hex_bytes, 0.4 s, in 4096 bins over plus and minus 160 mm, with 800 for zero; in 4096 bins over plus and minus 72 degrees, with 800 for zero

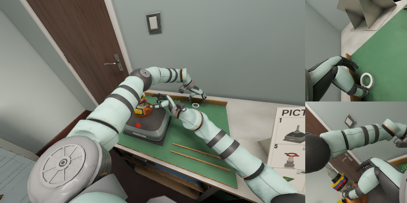R -49 312 365, -99 0 17, 17 0 99, 40, tips 13 3 104, 13 75 106, 5 37 62. L 212 470 495, 0 100 0, -97 0 22, 56, tips 13 -5 105, 20 -74 105, 5 -74 105. Base. Head 44 32. Camera 1291, -10 65 75, 99 15 0

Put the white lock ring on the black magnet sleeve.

8158008898008008008138008008008008008008008008008007FE86E8067F98004F3800800800800800800800800800800800800800800
